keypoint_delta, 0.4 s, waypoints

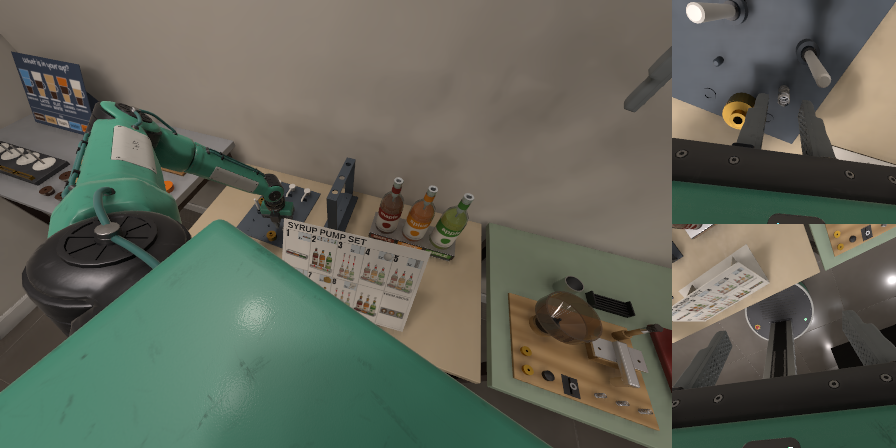R 351 121 207, 0 100 0, 82 0 -58, 110. L -210 774 544, 1 100 0, 100 -1 -8, 30. Base. Head 35 54. Camera 830, 0 82 58, 100 0 0

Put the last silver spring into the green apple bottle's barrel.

R500500500 L501518499500501501500501501 B500500500
